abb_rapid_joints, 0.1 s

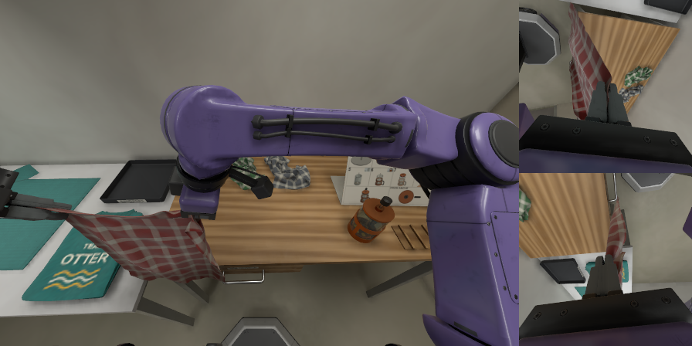R joints 121 11 100 104 -35 -98 35, 319 113 1249, 11 27 -96, -99 -4 -12, 2. L joints 144 107 88 130 -8 -144 0, 308 381 1263, 38 -24 -89, 92 3 38, 6. Torso joints 824. Base. Head 0 45. Camera 131 1 1544, 71 0 -71, 0 -100 0
T_ROB_R: MoveAbsJ [120.7,11.3,100.0,104.3,-35.0,-98.4,34.9], vmax, fine, tool0;
T_ROB_R: g_MoveTo 1.8;
T_ROB_L: MoveAbsJ [144.5,107.4,88.3,129.9,-7.7,-143.9,0.0], vmax, fine, tool0;
T_ROB_L: g_MoveTo 6.4;
Set_torso [824.4];
Set_base [0.0,0.0,0.0];
Set_head [0.1,45.1];

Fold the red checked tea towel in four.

T_ROB_R: MoveAbsJ [117.9,11.2,99.4,99.6,-35.9,-99.6,30.8], vmax, fine, tool0;
T_ROB_R: g_MoveTo 1.4;
T_ROB_L: MoveAbsJ [143.9,101.2,83.1,124.6,-13.0,-139.9,-2.9], vmax, fine, tool0;
T_ROB_L: g_MoveTo 0.0;
Set_head [0.2,45.1];
